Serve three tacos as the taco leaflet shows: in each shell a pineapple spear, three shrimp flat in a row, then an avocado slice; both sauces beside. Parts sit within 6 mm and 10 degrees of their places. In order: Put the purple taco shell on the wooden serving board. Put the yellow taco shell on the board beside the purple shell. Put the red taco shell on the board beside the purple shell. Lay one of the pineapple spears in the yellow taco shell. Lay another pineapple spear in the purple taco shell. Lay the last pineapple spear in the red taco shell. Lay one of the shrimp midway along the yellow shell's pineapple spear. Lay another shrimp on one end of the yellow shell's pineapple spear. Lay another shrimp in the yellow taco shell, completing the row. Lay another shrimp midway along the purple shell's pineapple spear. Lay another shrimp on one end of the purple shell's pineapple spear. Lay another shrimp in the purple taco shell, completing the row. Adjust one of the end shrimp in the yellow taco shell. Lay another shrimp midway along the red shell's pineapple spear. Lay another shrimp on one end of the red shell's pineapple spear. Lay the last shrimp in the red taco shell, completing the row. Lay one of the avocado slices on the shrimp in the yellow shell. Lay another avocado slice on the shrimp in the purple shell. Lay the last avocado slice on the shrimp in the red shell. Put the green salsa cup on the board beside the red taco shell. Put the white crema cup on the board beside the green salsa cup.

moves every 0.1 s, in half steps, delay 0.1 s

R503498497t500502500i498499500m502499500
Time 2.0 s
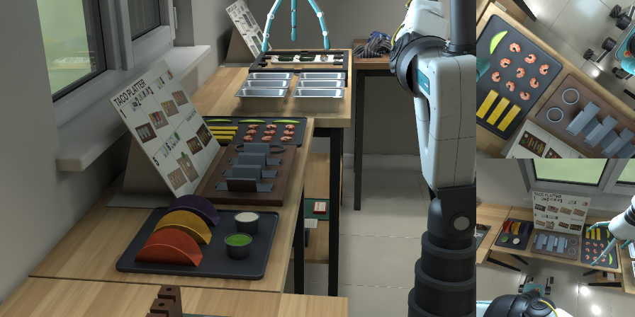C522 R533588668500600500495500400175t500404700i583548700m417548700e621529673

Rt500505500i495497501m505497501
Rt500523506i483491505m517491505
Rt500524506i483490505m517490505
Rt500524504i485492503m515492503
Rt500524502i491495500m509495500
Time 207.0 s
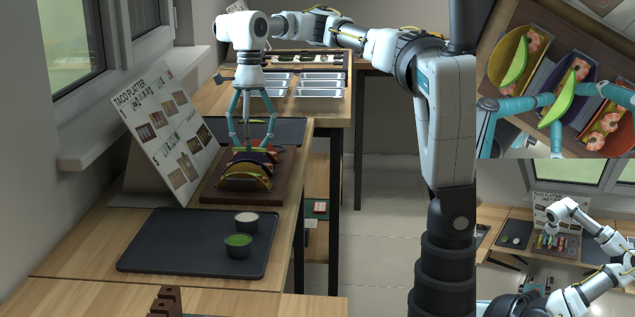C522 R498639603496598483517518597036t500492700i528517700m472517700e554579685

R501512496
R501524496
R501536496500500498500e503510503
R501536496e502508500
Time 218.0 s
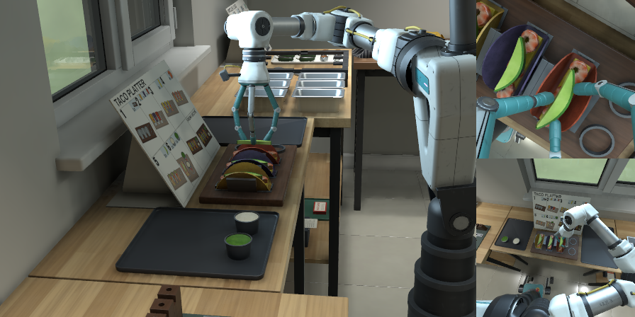C522 R501643624496599483518517597035t500491700i527515700m472515700e572582692

R502520499
hold
hold
hold
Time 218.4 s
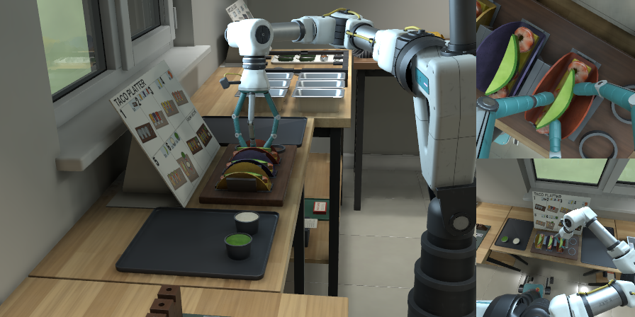C522 R501647624496598483518517597035t500491700i527515700m472515700e572583692

R501498496
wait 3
Rt500498499i503502500m496502500
Ri504502500
Ri504502500m496502500
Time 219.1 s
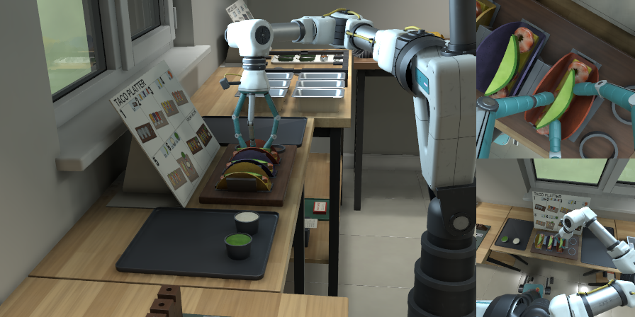C522 R501647624496598483518517597038t500490700i528516700m471516700e572583692

Rt500496500i501501500m497502500
Rt500498501
Rt500500501
Rt500502500
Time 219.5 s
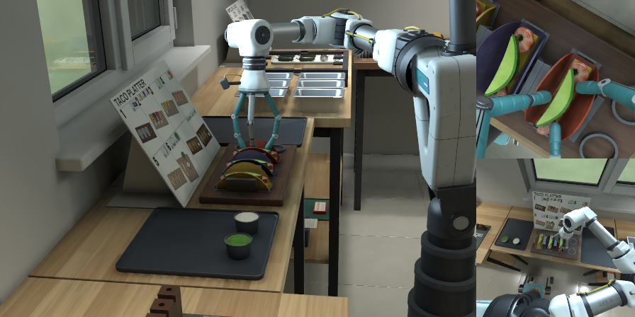C522 R501647624496598483518517597044t500488700i531518700m467518700e572583692

hold
R502498499
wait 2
R502480499
R503464497
R501452496
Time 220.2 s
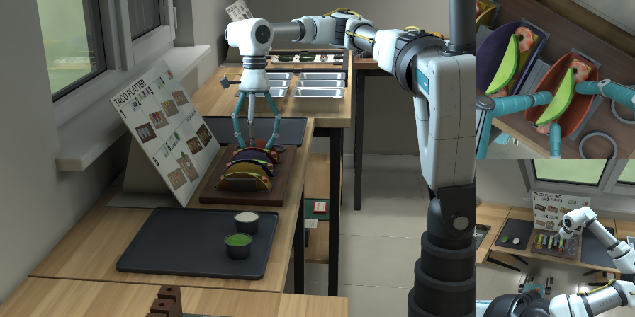C522 R501644624496598483518517597043t500489699i531518700m467518700e572583692

R501452496
R500464490500502500500
R501480480500504500500
R498492448502512499500e469486490
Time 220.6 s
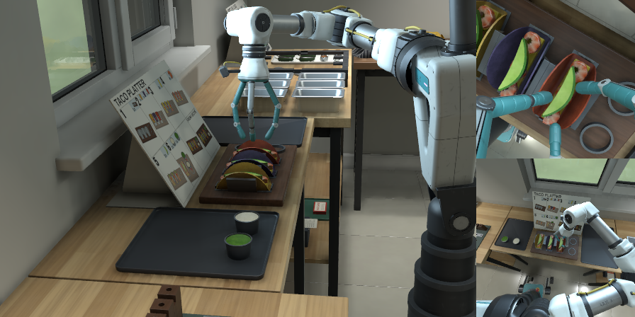C522 R501638623496598483519517597043t500489699i531518700m467518700e571581691

R495496412504522499500
R490496372505532497500
R488498345507540498500
R488498328507544498500e358464414
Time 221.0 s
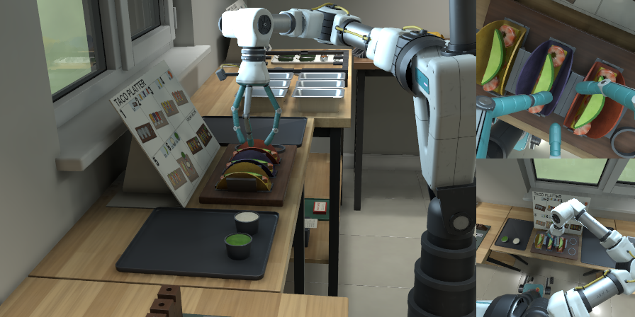C522 R499638605495599487535514593043t500489699i531518700m467518700e554577684

R488500320507546498500
R488502320507546498500
R488506322505546497500
R488512322505548497500e380476349
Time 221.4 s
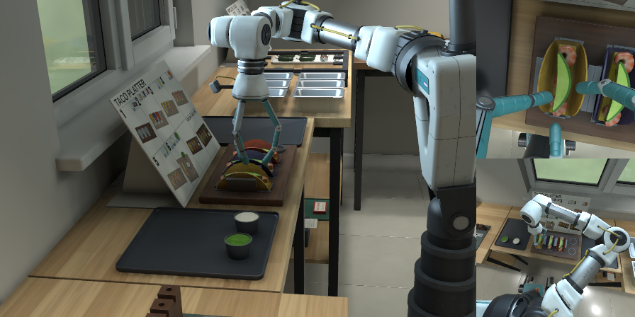C522 R496639574494600493559509580043t500489699i531518700m467518700e528571663

R488516322503548497500e397476341
R486520322503546497500
R485520324503546497500
R487522324503546495500
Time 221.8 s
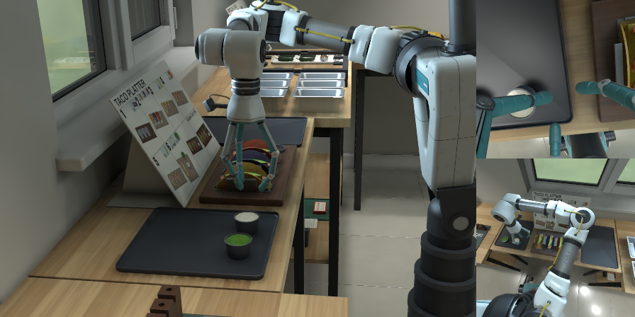C522 R493642544496600497579505561043t500489699i531518700m467518700e510567633

R488522328503546495500
R488520345501540496500
R490516372500534498500
R493512412500522500500
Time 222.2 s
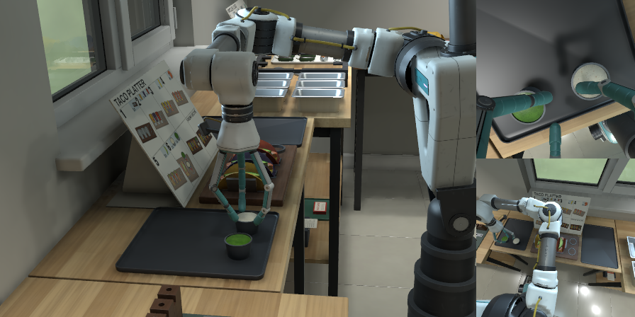C522 R490646517500600500592500539043t500489699i531518700m467518700e504569604

R498508448500514500500
R499504477
hold
hold
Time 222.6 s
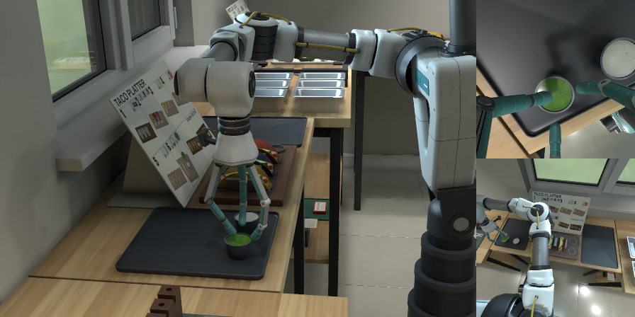C522 R490647510500600501594500534043t500489699i531518700m467518700e504570598

hold
Rt500488500i502501500
hold
Rt500488500
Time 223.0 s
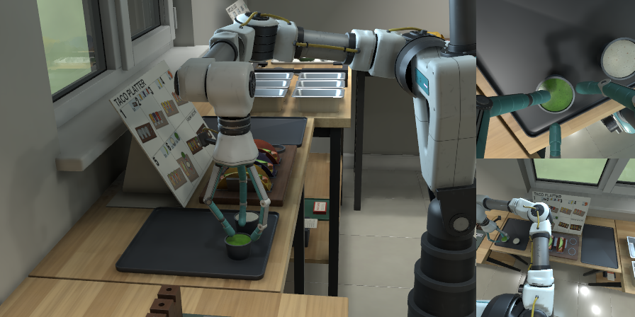C522 R490647510500600500594500534051t500479700i532518700m467518700e504570598

Rt500486500
Rt500486500
hold
Rt500496500
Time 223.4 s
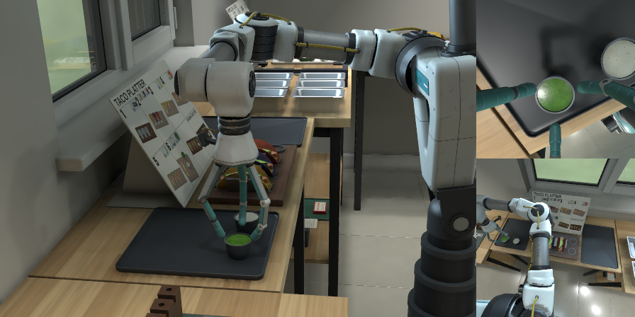C522 R490647510500600500594500534061t500463700i532519700m467518700e504570598

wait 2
R500510498
R500522498
R500532498
R500532498
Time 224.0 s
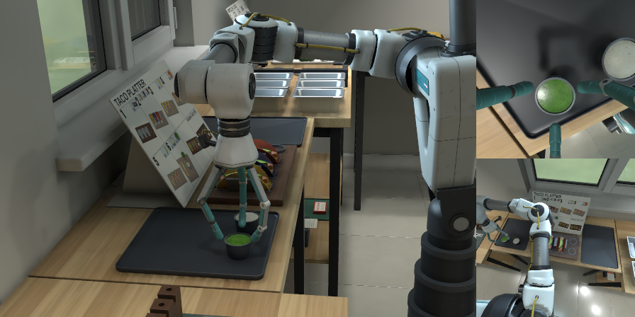C522 R490650510500600500594500534062t500462700i532519700m467518700e503571598

R500526498
R501518496
hold
R502502499
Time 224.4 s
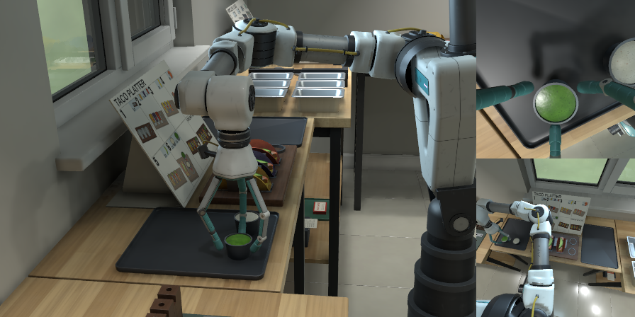C522 R489654510500600500594500534062t500462700i532519700m467518700e503573597

hold
hold
hold
hold
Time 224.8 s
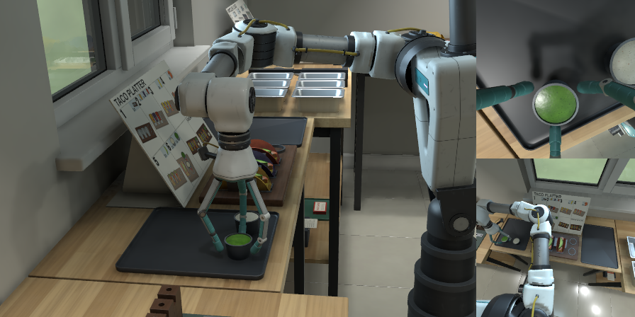C522 R490655510500600500594500534062t500462700i532519700m467518700e503573598

Rt500504500i496498500m505498500
hold
Rt500504500i496497500
Rt500504500i496497500m505497500
Rt500504500i496497500
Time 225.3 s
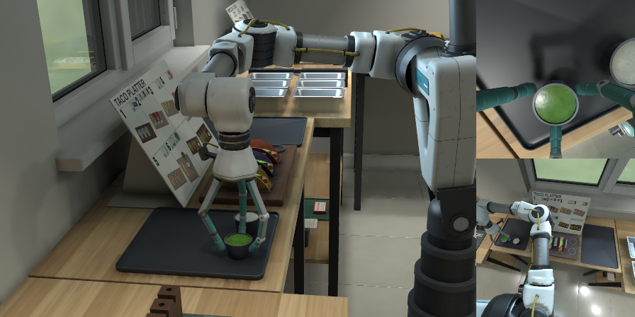C522 R490654510500600500594500534050t500468700i527515700m473516700e503573598

Rt500504500i496498499m504497499
Rt500504500i494498499m505497499
Rt500505500
Rt500506499i494498499m505497499
Rt500506499
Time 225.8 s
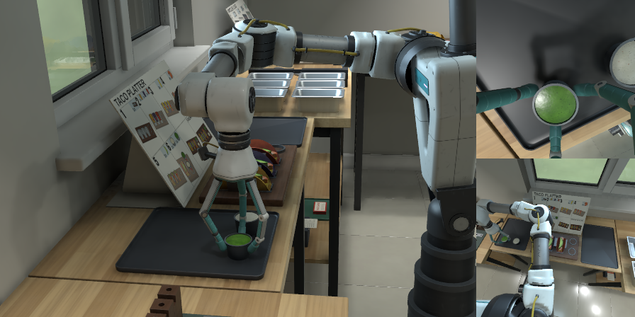C522 R489654510500600500594500534048t500470700i526516700m473515700e503573598

Rt500506499i495497499
Rt500506499i495496499m505497499
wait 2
R502472499
R501442502
R502408519
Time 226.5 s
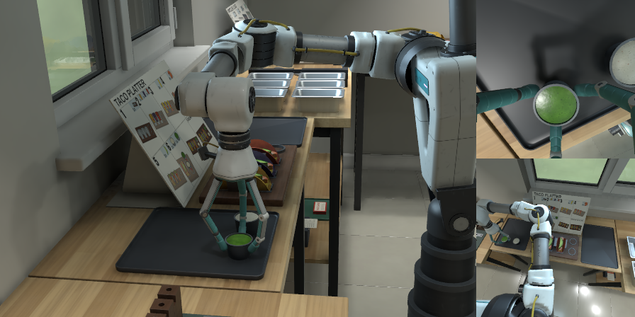C522 R489652510500600500594500534048t500471700i526516700m473516700e503571598

R504394542
R504410583e514454586
R506440617e519468618
R506470645e525486642
